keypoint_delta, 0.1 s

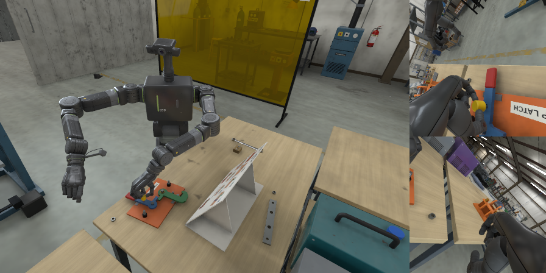R -466 722 577, -3 93 -38, 40 -34 -85, 21, tips 16 22 107, 17 72 108, 6 44 74, -10 40 66, -21 39 60. L -231 778 640, 11 95 -29, 94 0 34, 8, tips 17 -30 107, 18 -62 108, 6 -45 63, -10 -43 56, -22 -42 51. Base. Camera 818, 3 56 83, 100 -6 0

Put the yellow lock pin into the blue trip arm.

R500500500499501504502498496t501499500i500500500m500500499r500500500l500500500 L501504500492500497507500503t500495497i501508496m500500500r500500500l501501501 B500500500
